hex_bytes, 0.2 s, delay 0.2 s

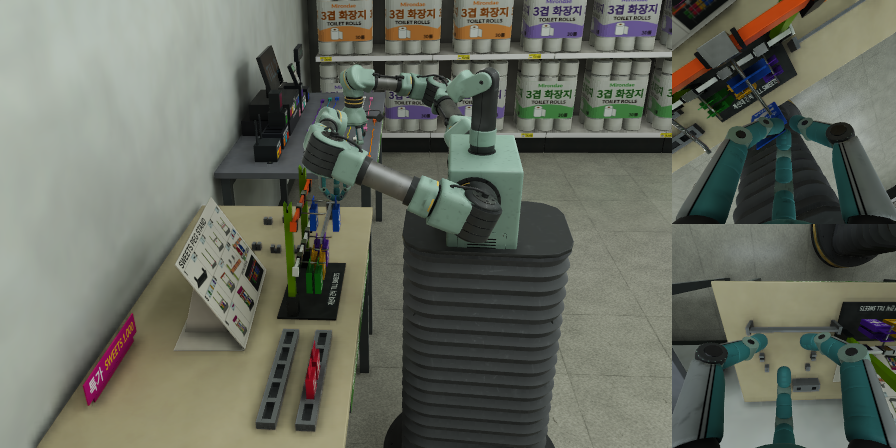R 30 739 2085, -5 100 -4, -58 -6 -82, 44, tips 0 -30 147, 26 15 147, -26 15 146. L -25 755 1745, 2 98 21, 9 -21 97, 6, tips 0 16 147, 7 -5 147, -7 -4 147. Base. Camera 1052, -1 44 90, 100 3 0

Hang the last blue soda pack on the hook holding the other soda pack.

800800800800800800B05800800800800800800800800800800800800800800800FFF800800800800800800800800800800800800
